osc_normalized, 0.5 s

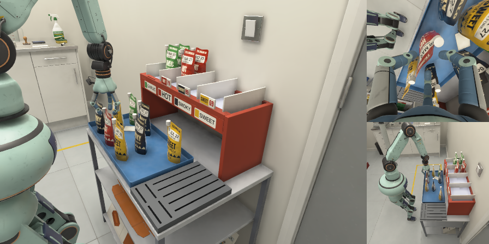R 329 171 168, 0 0 -100, 100 -3 0, 52, tips 0 -34 147, 30 17 147, -30 17 147. Base. Camera 57 -773 571, 52 73 -44, 82 -58 2

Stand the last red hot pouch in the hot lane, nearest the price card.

[0.004, 0.000, -0.325, 0.028, 0.015, -0.009, 0.26, 0.000, 0.000, 0.000, 0.000, 0.000, 0.000, 0.000, 0.000, 0.000, 0.000, 0.000, 0.000]
